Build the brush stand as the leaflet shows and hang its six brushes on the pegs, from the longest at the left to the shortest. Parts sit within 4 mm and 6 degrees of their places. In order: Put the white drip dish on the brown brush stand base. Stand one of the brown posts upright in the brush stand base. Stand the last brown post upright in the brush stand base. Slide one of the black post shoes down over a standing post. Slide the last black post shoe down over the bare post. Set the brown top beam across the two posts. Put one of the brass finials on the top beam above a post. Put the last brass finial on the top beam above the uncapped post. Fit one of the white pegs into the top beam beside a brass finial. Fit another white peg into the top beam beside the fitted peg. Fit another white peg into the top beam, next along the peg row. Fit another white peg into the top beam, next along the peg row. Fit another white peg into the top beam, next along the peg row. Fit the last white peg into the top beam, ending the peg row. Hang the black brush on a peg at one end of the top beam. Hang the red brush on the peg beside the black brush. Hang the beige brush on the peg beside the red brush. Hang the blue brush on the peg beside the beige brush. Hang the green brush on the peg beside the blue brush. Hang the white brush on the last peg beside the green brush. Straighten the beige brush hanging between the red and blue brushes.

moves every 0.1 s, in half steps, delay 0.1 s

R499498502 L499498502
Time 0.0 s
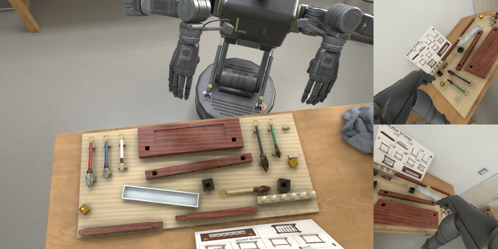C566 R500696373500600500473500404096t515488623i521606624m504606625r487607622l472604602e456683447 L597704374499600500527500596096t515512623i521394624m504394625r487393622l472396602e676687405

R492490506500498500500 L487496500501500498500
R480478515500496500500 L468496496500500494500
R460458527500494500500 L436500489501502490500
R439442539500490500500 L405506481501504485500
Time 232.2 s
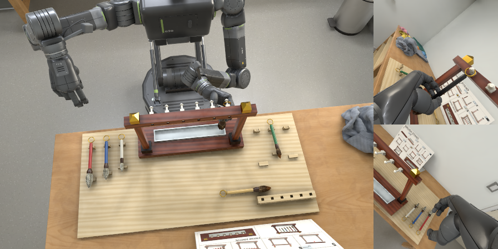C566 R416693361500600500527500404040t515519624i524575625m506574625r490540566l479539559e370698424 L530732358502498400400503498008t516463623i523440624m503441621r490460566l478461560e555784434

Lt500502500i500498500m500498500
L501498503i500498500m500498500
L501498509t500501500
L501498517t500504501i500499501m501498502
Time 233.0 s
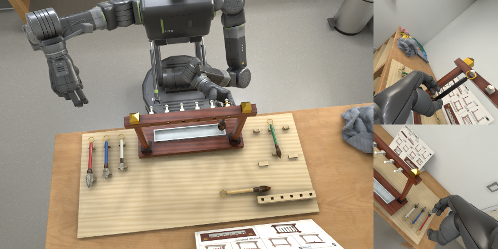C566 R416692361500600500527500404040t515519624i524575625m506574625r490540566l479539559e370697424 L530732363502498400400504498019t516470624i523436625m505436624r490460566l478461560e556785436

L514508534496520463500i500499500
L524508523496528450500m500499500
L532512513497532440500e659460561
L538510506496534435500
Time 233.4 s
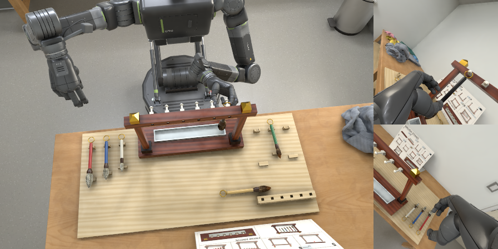C566 R416693361500600500527500404040t515519624i524575625m506574625r490540566l479539559e370697424 L531733369489497401404525510022t515472624i524435625m506435625r490460566l478461560e572785444

L544510502499534432500
L549510497501534433500
L553508492505534434500
L559508488507532435500
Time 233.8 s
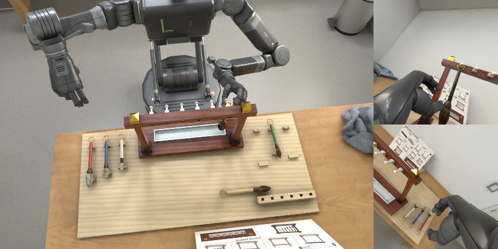C566 R417693361500600500527500404040t515519624i524575625m506574625r490540566l479539559e370698425 L538736369467506406428563529023t515472624i523434625m506434625r490460566l478461560e603769457

L563506483511532436500
L566506480513532437500
L567504476516530440500
L570504475518528445500
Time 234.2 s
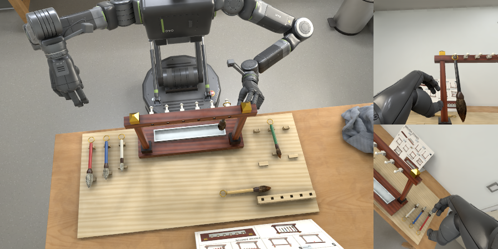C566 R417692361500600500527500404040t515519624i524575625m506574625r490540566l479539559e370698425 L549738366455529415469583545023t515472624i523434625m506434625r490460566l478461560e620745471

L571504471521528448500
L571502471524530453500
L567498470524530460500
L563496468526530466500e499472470
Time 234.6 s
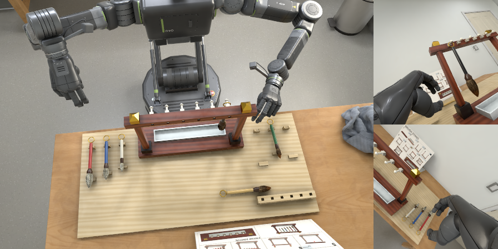C566 R417692361500600500527500404040t515519624i524575625m506574625r490540566l479539559e370698425 L562741361455556430509580559023t515472624i523434625m506434625r490460566l478461560e624731476

L552492469528528472500e494488454
L539490473528526478500e491496444
L520484479524520485500
L504484487516514491500
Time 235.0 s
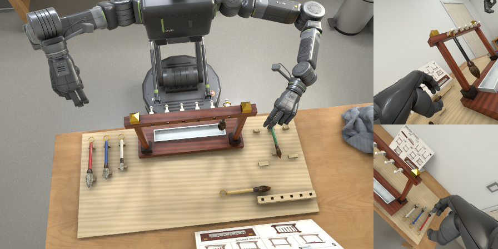C566 R417692361500600500527500404040t515519624i524575625m506574625r490540566l479539559e370697425 L573741355457575450535565568023t515472624i523434625m506434625r490460566l478461560e623728469

L497486495508508494500
hold
hold
hold
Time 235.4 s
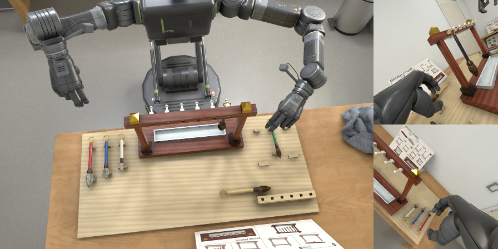C566 R417692361500600500527500404040t515519624i524575625m506574625r490540566l479539559e370698425 L574739354457581459542558570023t515472624i523434625m506434625r490460566l478461560e622727463

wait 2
B500500499
B502506491
B505518476
B509531458
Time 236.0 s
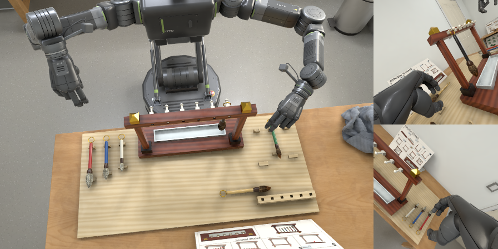C566 R416693361500600500526500404040t515519624i524575625m506574625r490540566l479539559e370698425 L573739353457581460543558569023t515472624i523434625m506434625r490460566l478461560e623727462

B513541444
B516547435
B516547434
B514543440
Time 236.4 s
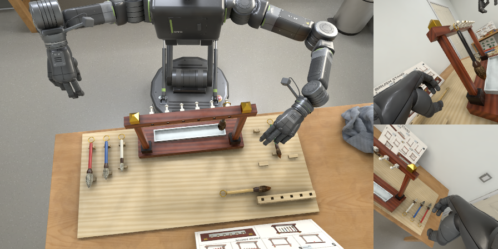C566 R413692369500600500512500401040t515519624i524575625m506574625r490540566l479539559e377697439 L567739338451580466553558562023t515472624i523434625m506434625r490460566l478461560e631727439

L494494504500500500500 B511535451
B508524466
B504511484
hold
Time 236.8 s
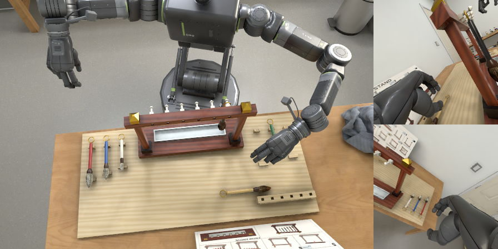C566 R411692377500600500497500400040t515519624i524575625m506574625r490540566l479539559e384698452 L558739324446580474561558554023t515472624i523434625m506434625r490460566l478461560e636727415

hold
hold
hold
hold
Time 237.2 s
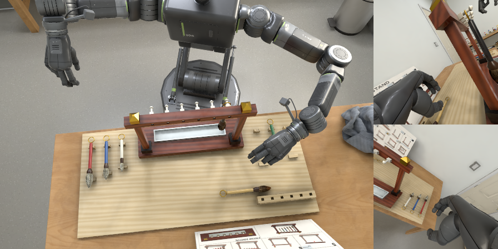C566 R409692378500600500497500400040t515519624i524575625m506574625r490540566l479539559e385698453 L556738324447581474561558554023t515472624i523434625m506434625r490460566l478461560e636727413

hold
hold
hold
R498506493500510500500t500501500i500498500m500499500
R499514478500520500500t501506500i499497500m500498500r500500499
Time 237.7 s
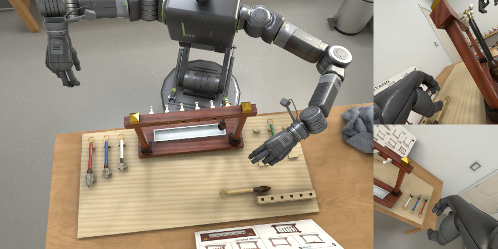C566 R410692378500600500497500400040t515519624i524575625m506574625r490540566l479539559e385698453 L557739324446581474561558554023t515472624i523434625m506434625r490460566l478461560e636727413

R497532457500536500500t500502500i500498500r500500501
R496544442500550500500t500503500i500498500r500499500
R494558430499558502500t501511498i500494499m500494499r500500498l500501498
R493566426499562502500t500501500i500499500m500499500r500500499l500501500
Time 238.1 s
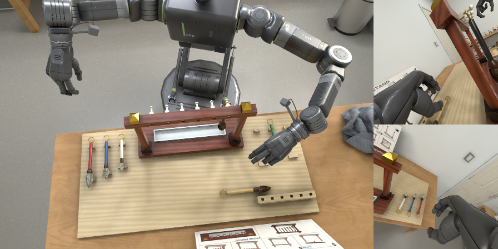C566 R409698370500600501475501403035t515522624i524572625m506572625r490540566l479539559e386698449 L557739324446581474561558554023t515472624i523434625m506434625r490460566l478461560e636727413

R492576422499562502500t500509498i499495499m500496499r500501499l500501499
R494578422497562501500t499495501i500502501m500501501r500500501l500500501e533510439
R494582422497560501500r500500501e541508434
R492586423497560501500
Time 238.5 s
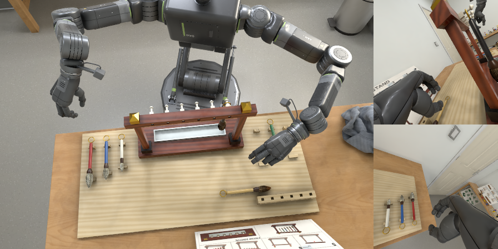C566 R408712355500600501439501421024t515529623i523568625m506569624r490540565l479540558e391700438 L557739324446580474561558554023t515472624i523434625m506434625r490460566l478461560e637727413

R493588426500560500500
R492596428500558500500
R494600430499556502500
R494602435497552501500
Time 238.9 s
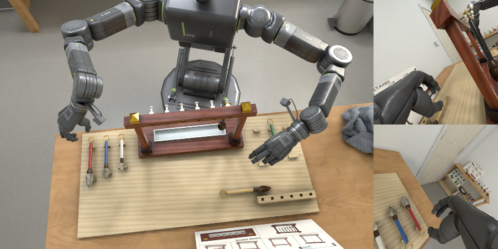C566 R406730340501600501413501451032t515524624i524570626m506570625r490540566l479539559e401704424 L557739324446581474561558554023t515472624i523434625m506434625r490460566l478461560e637727414

R496600444497548501500
R494594454497542501500
R496576467499532502500
R498554480500520500500
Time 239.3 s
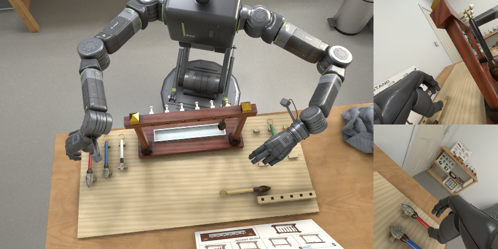C566 R405749328500600500402500482032t515524624i524570626m506570625r490540566l479539559e416712411 L557739324446581474561558554023t515472624i523434625m506434625r490460566l478461560e637727414

R499526491500510500500
hold
hold
hold
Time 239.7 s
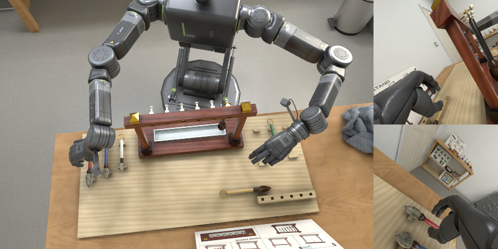C566 R405757325500600501400500492032t515524624i524570626m506570625r490540566l479539559e423715407 L557739324446580474561558554023t515472624i523434625m506434625r490460566l478461560e637727414

hold
hold
R499498504
R496498505
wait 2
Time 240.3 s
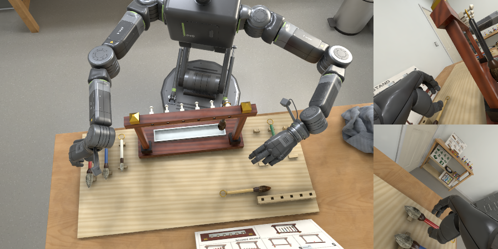C566 R405757325500600501400500492032t515524624i524570626m506570625r490540566l479539559e423715407 L557739324446580474561558554023t515472624i523434625m506434625r490460566l478461560e637727414

R499498502
hold
hold
R499516504498500499500t500502500i500498500m500499500e498504499
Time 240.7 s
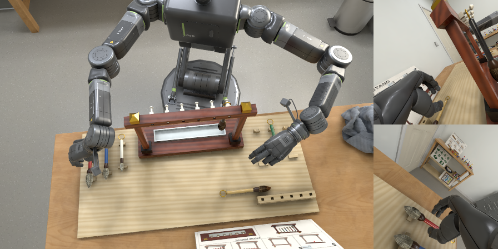C566 R405757325500600501400500491032t515524624i524570626m506570625r490540566l479539559e423715407 L557739324446580474561558554023t515472624i523434625m506434625r490460566l478461560e637727414

R499534504t501506499i500496499m500497499r500500499
R499542504t500502500m500497500r500500501
R499534504t500503499m500498499r499500500
R499520504t500506499i500496499m500497499r500500498l500500499
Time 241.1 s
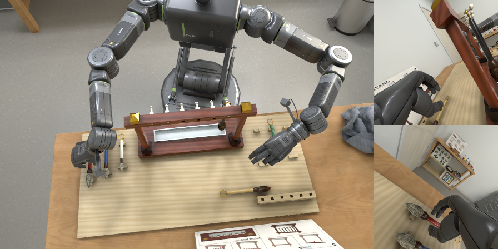C566 R405763325500600500400500491025t515527624i524567625m506567625r490540566l479539559e422717407 L557739324446580475561558554023t515472624i523434625m506434625r490460566l478461560e637727414

Rt500500501i500501500m500499500r500500499l500500501
Rt500503500i500499500m500498500l500500499
Rt500497501i500501501m500501501r500500501l500500501
Rr500500501
Rt500505500i498497500m499496499
Rt501510498i498494498m499494498
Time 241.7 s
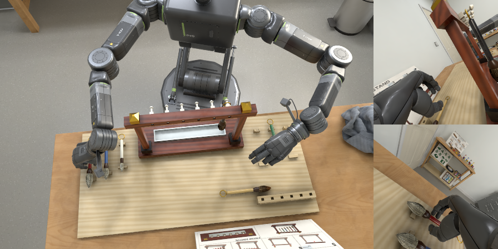C566 R405765325500600500400500491022t515529624i524566625m506566625r490540565l478539559e421719407 L557739324446580474561558554023t515472624i523434625m506434625r490460566l478461560e637727414

Rt501511498m499494498
Rt502511497i500494498m499494497
Rt501510497i500494498m499495497
Rt501511496m499495497
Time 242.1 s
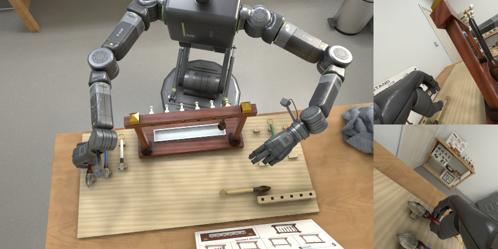C566 R405765325500600500400500491009t516537623i522561624m505561623r490540566l478539560e421719407 L557739324446580474561558554023t515472624i523434625m506434625r490460566l478461560e637727414

Rt500512496m499495497
Rm499495497
Ri499494498
hold
hold
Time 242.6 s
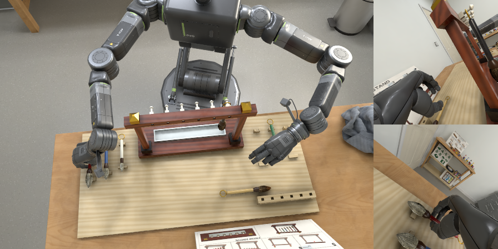C566 R405765325500600500400500491007t515538623i522560624m503560622r490540566l478539560e421719407 L557739324446580474561558554023t515472624i523434625m506434625r490460566l478461560e637727414

R499490504
R499482504
R500470506496496501500
R500464513492488499500
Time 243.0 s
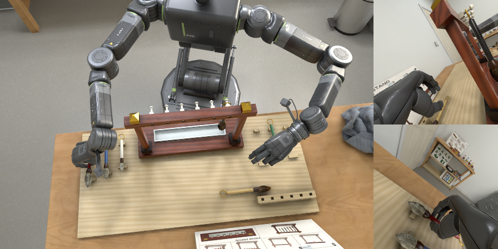C566 R405763326500600500400500491007t515538623i522560624m503560622r490540566l478539560e421718408 L557739324446580475561558554023t515472624i523434625m506434625r490460566l478461560e637727414

R499462521485478499500
R499464527481468500500
R501466534474458502500e403496575
R506466540468452502500e400500591
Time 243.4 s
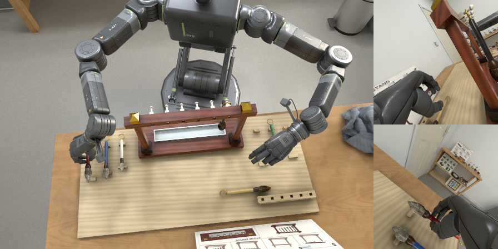C566 R405756329500599489403497475007t515538623i522560624m503560622r490540566l478539560e409716415 L557739324446580474561558554023t515472624i523434625m506434625r490460566l478461560e637727414

R510466546463450504500e405506601
R515462549458448507500
R521462551452448511500
R527462553449450515500
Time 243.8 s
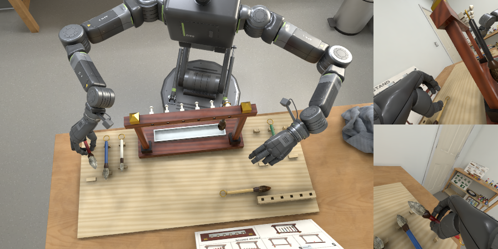C566 R407749336503593465417483447007t515538623i522560624m503560622r490540566l478539560e391717434 L557739324446580474561558554023t515472624i523434625m506434625r490460566l478461560e637727414

R535466554448454518500
R541466554447460520500
R546468551446466522500
R549470548448470523500
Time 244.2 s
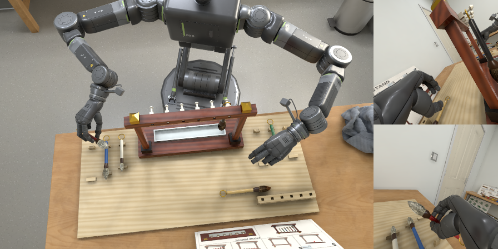C566 R414742345506576436439452437007t515538623i522560624m503560622r490540566l478539560e381722454 L557739324446580474561558554023t515472624i523434625m506434625r490460566l478461560e636727413

R554474546451474526500e489518545
R558478542453480528500
R565478540452484530500
R569480540453488533500
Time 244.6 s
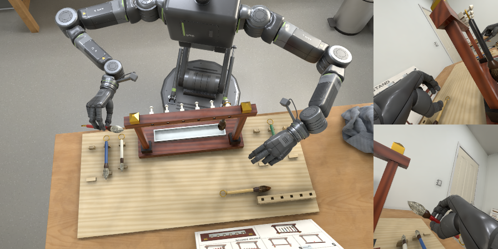C566 R425736353506553415460424449007t515538623i522560624m503560622r490540566l478539560e378726464 L557739324446580474561558554023t515472624i523434625m506434625r490460566l478461560e636727413

R577480540453490539500
R584480540454492542500
R590482539455494546500e517534455
R598484535458496551500
